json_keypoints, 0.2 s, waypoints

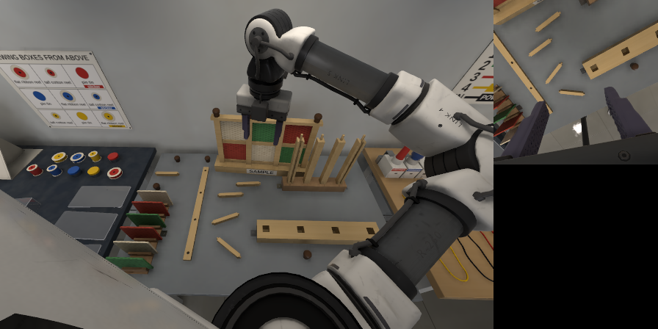R 610 173 1125, 0 0 -100, 14 -99 0, 66. Base. Head 26 48. Camera 240 34 1454, 60 29 -74, 44 -90 0
{"arm": {"points": [609.6, 172.4, 1245.0, 603.5, 215.2, 1125.1, 615.9, 129.9, 1125.0]}, "base": [0.0, 0.0, 0.000], "head": [0.453, 0.837]}

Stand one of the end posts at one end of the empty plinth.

{"arm": {"points": [657.4, 143.5, 1229.4, 650.5, 176.9, 1109.4, 664.4, 110.2, 1109.4]}}
